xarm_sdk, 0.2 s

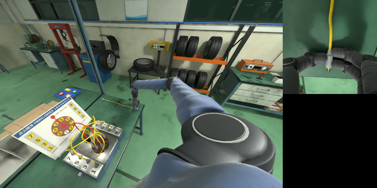R 791 -533 806, -4 0 -100, 49 -87 -2, 7, tips 0 -17 158, 15 11 160, -15 14 159. Base. Head -40 39. Camera 123 -64 1732, 59 -49 -64, -64 -77 0
arm.set_servo_cartesian([790.5, -532.8, 805.6, -178.9, 1.8, 29.4])
arm.set_gripper_position(39)
arm.move_thumb(0.0, -16.8, 158.0)
arm.move_index(15.2, 11.4, 159.6)
arm.move_middle(-15.2, 14.1, 159.5)
base.move(0.0, 0.0, 0.0)
head.move(-40.0, 39.5)

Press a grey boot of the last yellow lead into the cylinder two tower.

arm.set_servo_cartesian([790.9, -533.2, 812.5, -178.9, 1.7, 29.4])
arm.set_gripper_position(0)
arm.move_thumb(0.0, 0.6, 146.9)
arm.move_index(15.2, -2.3, 151.3)
arm.move_middle(-15.2, -1.9, 151.5)
head.move(-39.9, 39.5)
